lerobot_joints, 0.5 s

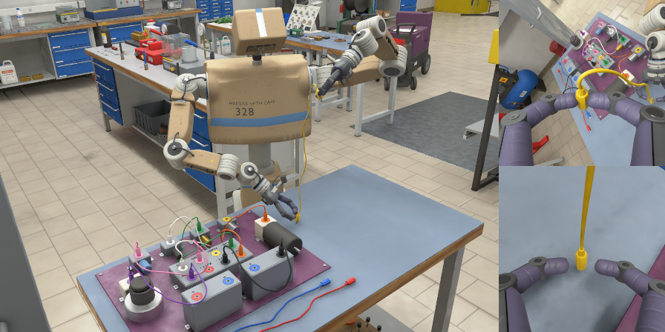R joints 52 14 -79 87 -28 -25 138, 433 81 24, 35 70 -62, 93 -32 17, 26, tips 0 -22 130, 0 21 130. L joints 116 44 -66 94 -72 24 144, 462 141 473, 39 -72 -57, -82 1 -58, 7, tips 0 13 130, 0 -11 131. Torso joints 495. Base. Camera 1787 -179 906, -90 7 -44, 9 99 -4
{"right_j1.pos": 52.2, "right_j2.pos": 14.4, "right_j3.pos": -78.8, "right_j4.pos": 86.6, "right_j5.pos": -27.6, "right_j6.pos": -25.0, "right_j7.pos": 138.4, "right_grip.pos": 21, "right_thumb_x.pos": 0.0, "right_thumb_y.pos": -21.7, "right_thumb_z.pos": 129.9, "right_index_x.pos": 0.0, "right_index_y.pos": 21.3, "right_index_z.pos": 130.3, "left_j1.pos": 116.5, "left_j2.pos": 44.2, "left_j3.pos": -65.5, "left_j4.pos": 94.2, "left_j5.pos": -71.6, "left_j6.pos": 23.7, "left_j7.pos": 144.3, "left_grip.pos": 6, "left_thumb_x.pos": 0.0, "left_thumb_y.pos": 12.9, "left_thumb_z.pos": 129.6, "left_index_x.pos": 0.0, "left_index_y.pos": -10.9, "left_index_z.pos": 130.6, "t1.pos": 495.2, "forward.pos": 0.0, "left.pos": 0.0, "turn_left.pos": 0.0}

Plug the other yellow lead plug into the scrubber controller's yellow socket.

{"right_j1.pos": 51.8, "right_j2.pos": 12.1, "right_j3.pos": -79.2, "right_j4.pos": 82.5, "right_j5.pos": -26.2, "right_j6.pos": -23.7, "right_j7.pos": 136.7, "right_grip.pos": 21, "right_thumb_x.pos": 0.0, "right_thumb_y.pos": -22.0, "right_thumb_z.pos": 129.8, "right_index_x.pos": 0.0, "right_index_y.pos": 21.4, "right_index_z.pos": 130.3, "left_j1.pos": 116.5, "left_j2.pos": 44.2, "left_j3.pos": -65.5, "left_j4.pos": 94.2, "left_j5.pos": -71.6, "left_j6.pos": 23.7, "left_j7.pos": 144.3, "left_grip.pos": 0, "left_thumb_x.pos": 0.0, "left_thumb_y.pos": 2.5, "left_thumb_z.pos": 123.5, "left_index_x.pos": 0.0, "left_index_y.pos": 7.8, "left_index_z.pos": 117.6, "t1.pos": 495.2, "forward.pos": -0.1, "left.pos": 0.2, "turn_left.pos": 0.0}
